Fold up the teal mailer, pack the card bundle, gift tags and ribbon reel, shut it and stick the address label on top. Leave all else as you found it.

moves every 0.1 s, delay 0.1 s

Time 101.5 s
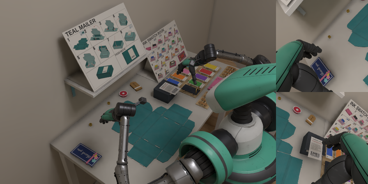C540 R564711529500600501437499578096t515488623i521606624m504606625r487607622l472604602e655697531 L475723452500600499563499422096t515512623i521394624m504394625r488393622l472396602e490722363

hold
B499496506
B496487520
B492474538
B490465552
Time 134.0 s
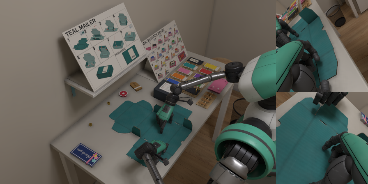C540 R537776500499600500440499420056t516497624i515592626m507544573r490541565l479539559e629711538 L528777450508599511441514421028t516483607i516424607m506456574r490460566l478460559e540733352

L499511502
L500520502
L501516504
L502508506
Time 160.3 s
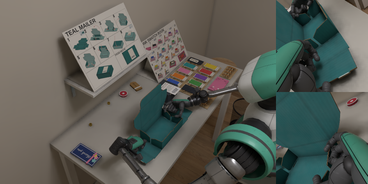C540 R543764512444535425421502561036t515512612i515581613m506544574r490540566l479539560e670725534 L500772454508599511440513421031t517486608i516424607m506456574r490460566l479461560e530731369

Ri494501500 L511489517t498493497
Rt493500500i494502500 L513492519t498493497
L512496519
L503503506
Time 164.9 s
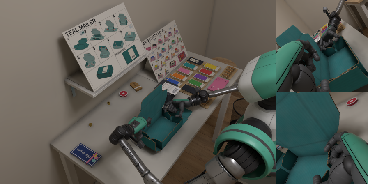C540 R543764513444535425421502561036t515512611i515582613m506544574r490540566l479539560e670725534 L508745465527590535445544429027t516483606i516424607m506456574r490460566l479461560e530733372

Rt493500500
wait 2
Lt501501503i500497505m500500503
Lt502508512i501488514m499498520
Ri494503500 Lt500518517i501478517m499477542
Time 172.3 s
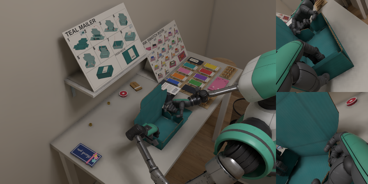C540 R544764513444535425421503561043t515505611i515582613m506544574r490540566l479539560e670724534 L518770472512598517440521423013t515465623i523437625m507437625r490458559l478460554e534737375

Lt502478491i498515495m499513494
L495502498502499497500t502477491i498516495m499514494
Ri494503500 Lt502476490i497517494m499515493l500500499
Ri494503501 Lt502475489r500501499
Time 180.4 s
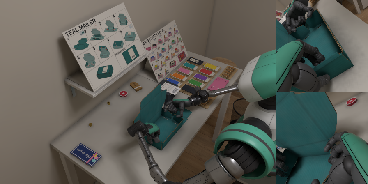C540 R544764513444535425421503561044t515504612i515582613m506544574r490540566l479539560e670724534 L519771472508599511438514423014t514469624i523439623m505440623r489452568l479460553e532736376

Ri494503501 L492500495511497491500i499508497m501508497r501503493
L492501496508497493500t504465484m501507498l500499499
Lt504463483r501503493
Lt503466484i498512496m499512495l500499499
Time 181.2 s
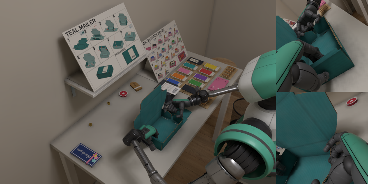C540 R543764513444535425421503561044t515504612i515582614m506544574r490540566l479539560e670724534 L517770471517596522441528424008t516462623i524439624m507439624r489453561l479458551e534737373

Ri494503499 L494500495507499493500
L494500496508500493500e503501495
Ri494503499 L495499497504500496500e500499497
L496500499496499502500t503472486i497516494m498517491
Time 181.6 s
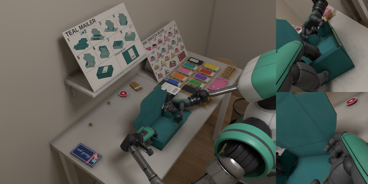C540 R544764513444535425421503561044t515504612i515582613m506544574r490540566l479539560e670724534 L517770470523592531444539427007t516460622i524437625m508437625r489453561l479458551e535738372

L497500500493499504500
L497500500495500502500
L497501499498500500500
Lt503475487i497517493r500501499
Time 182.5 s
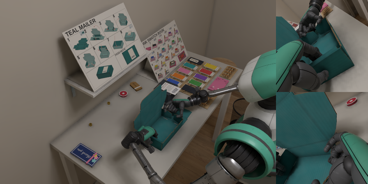C540 R544764513444535425421503561045t514504612i515582613m506544574r490540566l479539560e670724534 L517771470517595524442530424006t516459622i524438625m507438625r489453560l479458551e534737372

L499520501495500502500t501486495i498509497m498511495
L500522502492499502500t501485494i499506498m499507497
L500523502489499503500t501486494m499506497
Ri495502499 L501523502488500504500t501487495i499505498
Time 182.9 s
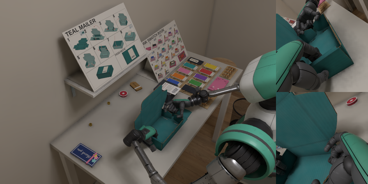C540 R544764512444535425421503561045t514504612i514583613m506544574r490540566l479539560e670724534 L516771470510598519441521422004t517459622i523440624m506440624r489454560l479458551e533736373

Rt492498499 L501523503487500505500m499506497
R496503503500500499500i495501499 L496503502502500497500r500501499
Rt493498500
R497504502499500500500i496502500
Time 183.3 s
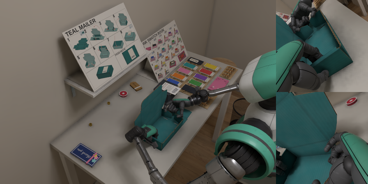C540 R543764514444536425421503561046t512502612i514582613m506544574r490540566l479539560e670722536 L516771471509598518440520422004t516459622i523439624m506439625r489455558l478458551e533736373

Rt496499500 L500503502
Rt497500500i496502500
Rt498500500 Lt501489496r500501499
hold
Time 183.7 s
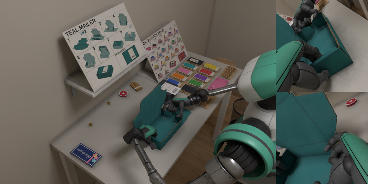C540 R543764514444536425421503561047t511502612i514583613m506544574r490540566l479539560e670723535 L515771471510598518440520422004t516459622i523439624m506439625r489455558l478458551e533736373

Rt499500500i496500500 L501503502499500499500t500493497i500503499m500504498
Ri497500500 L502503502497500500500t500499500i500501500m500501500r500499500
Rt500499500 L503503501496499501500t500501500i500499500m500499500r500499500
L504503501495499501500t500501500i500498500m500498500r500500501
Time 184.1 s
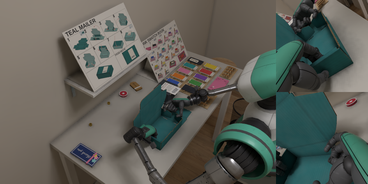C540 R543764514444535425421503561046t512502613i514583614m506544574r490540566l479539560e670723535 L516771471509598515441517421007t516461623i523439624m506439625r489454558l478458551e532735374

Rt500499499i497500499 L504503501495500501500t500501500i500497500m500497500
Rt500499499 L504503501495500501500t501502500i500497500m500497500
Rt500499500 L504500501496500500500t500511500i500492500m500492500r500501502l500501502
Rt500499500 L503492500499501498500t500521501i500486501m500487500r500503505l500501503
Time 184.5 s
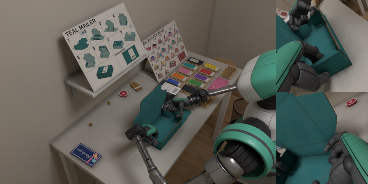C540 R543764514444535425421503561046t513502612i515582613m506544574r490540566l479539560e670724535 L517771471507599509441512420015t516465623i523435624m506435625r489455559l478458551e531735375

L501484500502501497500t500523501i500485501m500487501r501505507l501502506
Rt500499500 L499480500503500497500t499514501i501491501r500503505l500500504
Rt501499500i498501500 L499479502i501498500r500501502l500501502
L500478505497500502500t499500500r500500501l500500502
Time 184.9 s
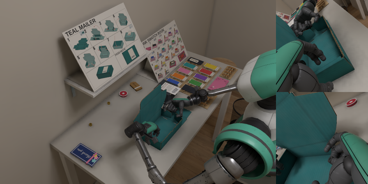C540 R543764514444535425421502561047t514501612i515582613m506544574r490540566l479539560e670724535 L517764471511599512441516421049t515486624i524421625m506422626r490459565l478460556e530733375

Ri498500500 L500479508493500505500t500499500r500501501
L501482508492500506500
Rt500508500 L501485506493500505500l500500502
Rt500510500 L501489504495500504500i500499500
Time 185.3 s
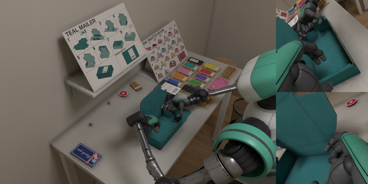C540 R543764514444535425421502561044t515504612i515582613m506544574r490540566l479539560e670724535 L517755473502600501440502420047t515485624i524422625m506422626r490460566l478460558e527729380

Rt500510500 L500493503497500502500
Rt499507500
Ll501501501
Rt499503500i498500501
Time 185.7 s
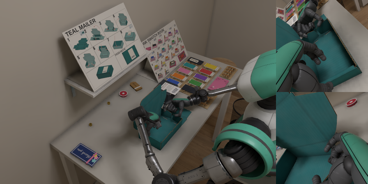C540 R543764514444535425421502561036t515512612i515582613m506544574r490540566l479539560e670724535 L517754474501600500440500420048t515485624i524421625m506422626r490460566l479461560e526728381

hold
hold
Ri499500500
Rt499500500 L500500499
L500500498
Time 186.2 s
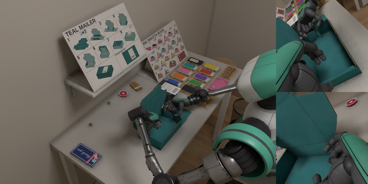C540 R543764514444535425421502561035t515513612i515582614m506544574r490540566l479539560e670724535 L517754474501600500440500420048t515485624i524421625m506422626r490460566l479461560e526728381

Rt499499499
hold
Ri498500499
Rt498499500
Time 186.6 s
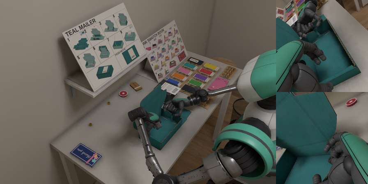C540 R543764514444535425421502561035t516513611i515582614m506544574r490540566l479539560e670724535 L518754473501600500440500420048t515485624i524421625m506422626r490460566l479461560e526728381

R502496500500498500500 L504500508
R504482504503495501500t498499501 L512499522500501501500
R506476508507492502500t499499501i499500500 L518502531
R508483511511489503500t501499500i500500501 L518509531500501501500
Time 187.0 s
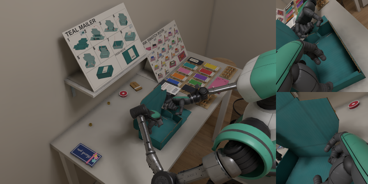C540 R544759515448539424417499556037t514512612i515582613m506544574r490540566l479539560e671720536 L522754481500600499439500421048t515485624i524421625m506422626r490460566l479461560e526729387

R509494513512487503500t501500500 L513520522
R509499513513487504500t501500500 L506531509
R509500512513487504500i501500499 L500538500
R509501511513486504500 L499541497
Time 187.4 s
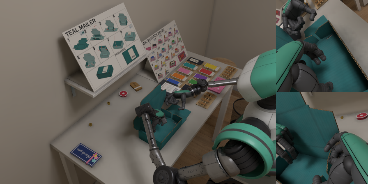C540 R549758521460551424409485539037t515511612i515582614m506544574r490540566l479539560e671721536 L525766486500600499439499421048t515485624i524421625m506422626r490460566l479461560e529733391

R509501512513486504500 L499534498
R510501513513487504500 L500521499
R510502513513487503500e494496503 L500511500
R510501512513487503500e493495504 L500508500
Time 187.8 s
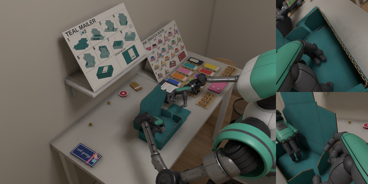C540 R554759527473565429404475514037t515511612i515583613m506544574r490540566l479539560e669721536 L525776486500600500439500421047t515485624i524421625m506422625r490460566l479461560e531735390

R509501512513487504500e492497503 L500509499
R508502511513486504500 L499512499m501499500
R507503511513486503500 L499514499
R506505510513487503500
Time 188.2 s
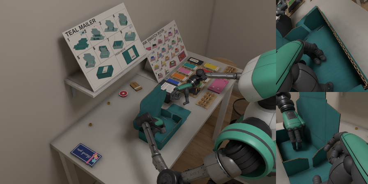C540 R558760531481575437405469492037t515511612i515583613m506544574r490540566l479539560e666720538 L525776486500600501439500421048t515485624i524422625m506423625r490460566l479461560e532735390

R505506508513487503500 Li499500501m500498501
R503505507513487504500 Lt499499501
R503506507513487503500 Lm500497501
R503507506513487503500
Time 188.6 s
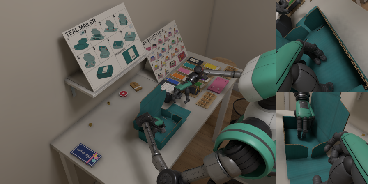C540 R561763534488585449410468469037t515511612i515583613m506544574r490540566l479539560e663720538 L525776486500600501439500421048t515485624i524422625m506423625r490460566l479461560e532735390

R502507505513487503500 L499514498i499499501
R502508504513487504500 Lm500497501
R502508504513487503500 L499514498499500500500
R502509504513487503500 Lt499498500i499499500
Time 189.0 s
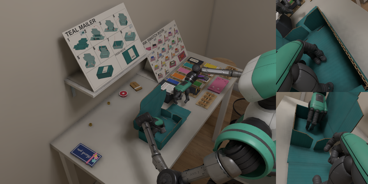C540 R562766536491593464420472447037t515511612i515583613m506544574r490540566l479539560e660720539 L525776486500600501439501421048t515485625i524423626m506421625r490460566l479461560e531735390

R501509504513487503500
R502510503513486504500 Li499498500
R502509503512487503500
R501509503511489503500 Lm500499500
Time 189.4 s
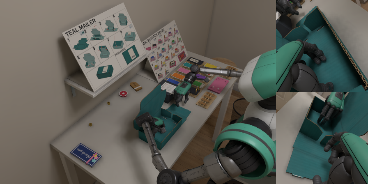C540 R564770538492598480433480428037t515511612i515583613m506544574r490540566l479539560e658719539 L525776486500600501439500421048t515485624i524422625m506421625r490460566l479461560e531735390

R501510503508492502500
R500511502505495501500
R500509502e499499501 Li499498500
R499505501 Lt499498501
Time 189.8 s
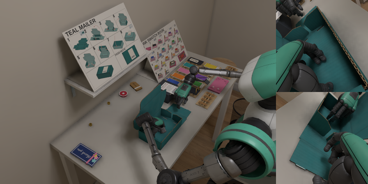C540 R564774539491599488440485422037t515511612i515583613m506544574r490540566l479539560e657719539 L525776486500600500439500421048t515485624i524422625m506421625r490460566l479461560e531735390

hold
Lm500500501
Lt499498500
hold
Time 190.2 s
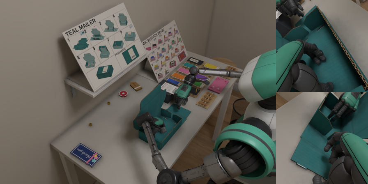C540 R564774539491599488440485422037t515511612i515583613m506544574r490540566l479539560e658719539 L525776486499600500439500421048t515485625i523422625m506421625r490460566l479461560e531735390

R498501501
R497501501 Lm500500501
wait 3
R498506501t501505495i500494495
R498511500501499500500 Li500498501m500501501
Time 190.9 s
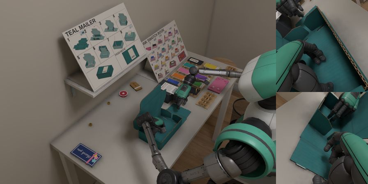C540 R564774539491599488440485422035t515512612i515581612m506544574r490540566l479539560e657720539 L525776486499600500439500421048t515485625i523422625m506421625r490460566l479461560e531735390

R498514500t501504495i501495496 Lt499497499
R498514501t500501500
R498514501t501507498i501493498m500500497r500500498l500500498
R498513500500500499500t500501499i500500499m500499500r500500501l501500500 Lt499496500
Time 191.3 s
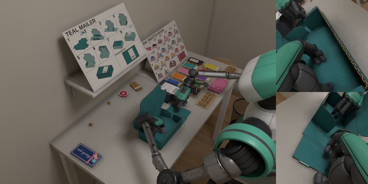C540 R564779539491599489440486421029t516516608i516576608m506544574r490540566l479539560e656722538 L525776486500600501439501421049t515486624i523422626m506421625r490460566l479461560e532735390

R496509498i500501500r500500501l501500500 Li500497500
R494507494500499499500m500500502r500500501l500500501
R493507493 Lt499496500i501497500
R493506492t501499500
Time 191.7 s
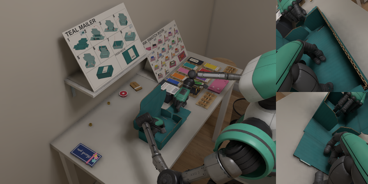C540 R563780538492599490440487421027t516518606i516576607m506543574r490540566l479539560e655722538 L525776486500600501439501421049t515486624i523422625m506421625r490460566l479461560e532735390

R495500494 Lt499495500
R496492495
R496486494
R494482492 Lt499494500
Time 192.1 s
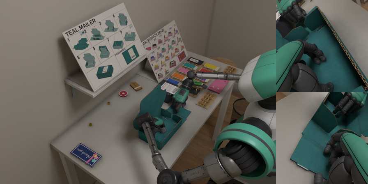C540 R562777537492599490440487421030t516515607i516576608m506544575r490540566l479539560e655721538 L525776486500600501439500421049t515486624i524422625m507422625r490460566l479461560e531735390

R493483490t500503499 Li500496501
R491484488
R489486486t501505498 Lt499493500
R488489484 Li501495500
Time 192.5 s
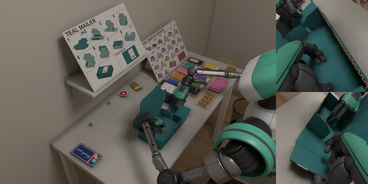C540 R560770534492599490440487421030t516515607i516576608m506544575r490540566l479539560e654720539 L525776486500600501439500421048t515486625i524423626m507422625r490460566l479461560e531735390

R487492484t501505498e494498502
R489495485t500504498 Lm499500500
R498501498
R508506512 Lt499493499
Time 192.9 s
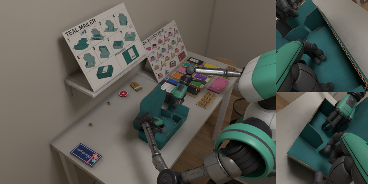C540 R556766529492599490441487421026t516519606i516576608m506544575r490540566l479539560e653719540 L525776486499600501439500421049t515485625i524420625m506421625r490460566l479461560e531736390

R513512520 Li500499500
R513517520t500499500 Lm500502500
R510524516 Li500500501
R506526510500500500500t500498501 Li500501501
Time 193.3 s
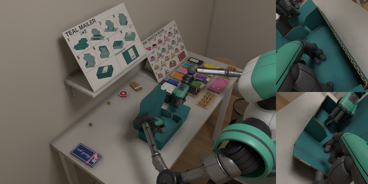C540 R562771536492599489441486421025t516520605i516576608m506544575r490540566l479539560e656720539 L525776486499600501439500421049t515485624i524419625m506421625r490460566l479461560e531736390

R498522499t500498501 Lt498494500i499501501
R490514489t500498501 Li499501500
R486501484 Li499502500
R485487483 Lm500499500
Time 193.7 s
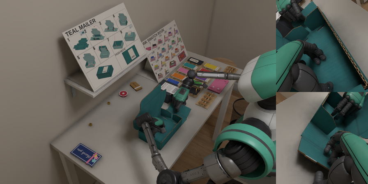C540 R561779535492599489441486421027t516518606i516576608m506544575r490540566l479539560e654722538 L525776486500600501439500421048t515484624i524420626m506422625r490460566l479461560e531736390

R485474483
R484467481e494490505 Li499503500
R483465479
R481468477
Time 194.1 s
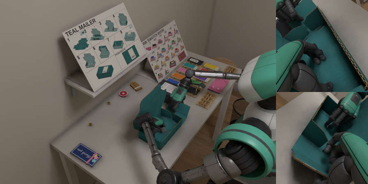C540 R555768527492599489441487421028t516517607i516576608m506544575r490540566l479539560e651719539 L525776486500600500439500421048t515485624i524420625m506422625r490460566l479461560e531736390

R478474473 Lt499494500i499504501
R476479470499500500500t500501499
R476485470495500503500 Li499504500
R476491472491500506500
